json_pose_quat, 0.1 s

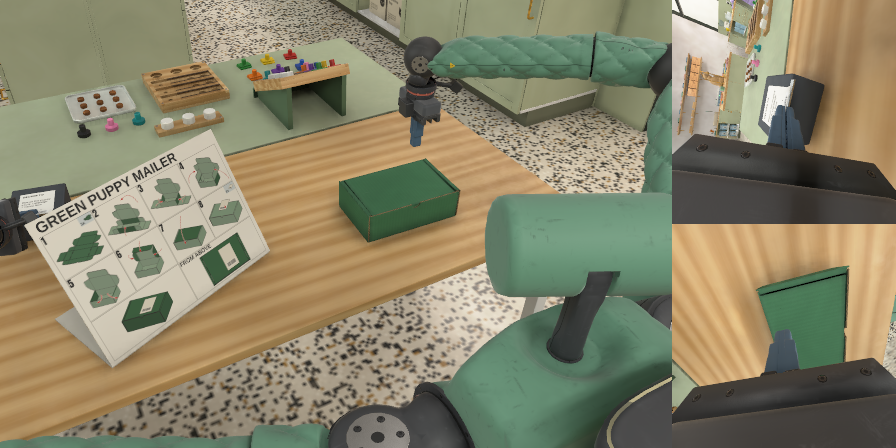R 793 -250 164, 0 0 -100, -100 1 0, 0. L 983 613 90, 79 -46 -40, -42 7 -91, 0. Base. Camera -253 467 910, 70 -34 -62, -43 -90 0
{"right": {"position": [0.793, -0.250, 0.164], "rotation": [0.000, 0.704, -0.710, -0.001], "gripper": 0.000}, "left": {"position": [0.983, 0.613, 0.090], "rotation": [0.235, -0.470, 0.691, -0.496], "gripper": 0.000}, "base": [0.000, 0.000, 0.000]}

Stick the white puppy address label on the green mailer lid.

{"right": {"position": [0.793, -0.250, 0.163]}, "left": {"position": [0.983, 0.613, 0.089], "rotation": [0.234, -0.471, 0.692, -0.495], "gripper": 0.001}}
